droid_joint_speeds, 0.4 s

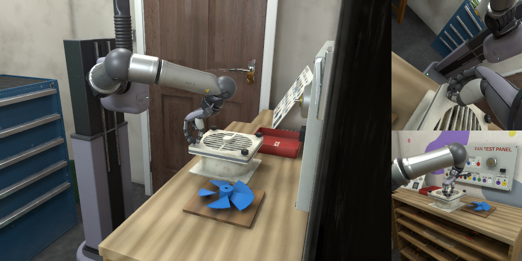R joints 117 41 54 87 -42 -101 -134, 427 -174 116, 0 0 -100, -98 18 0, 15, tips 13 25 104, 19 53 105, 5 52 106, -9 36 47. Torso joints 701. Base. Camera 803 -1007 463, -38 86 -33, 91 41 0

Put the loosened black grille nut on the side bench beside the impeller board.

[0.07, 0.00, 0.01, -0.01, 0.04, -0.07, 0.02, 0.99, -0.002, 0.000, 0.002, 0.000, 0.000, 0.000, 0.000, -0.001, -0.002, 0.000, 0.002, 0.000, 0.000, 0.000, 0.000, 0.000]
